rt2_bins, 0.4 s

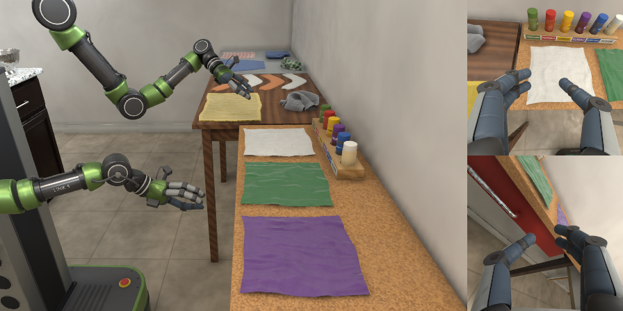R 533 -99 829, 97 -12 -20, 12 -45 88, 30, tips 0 -24 146, 12 23 147, -12 23 147. L 669 391 991, 77 -5 -64, -6 -100 0, 44, tips 0 31 146, 12 -30 147, -12 -30 147. Base. Camera 678 -885 1369, -5 89 -45, 100 4 -2

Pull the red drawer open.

0 129 162 101 83 113 147 194 128 128 128 128 128 128 128 128 128 128 128 128 128 128 128 167 128 128 128 128 128 128 128 128 128 128 128 128
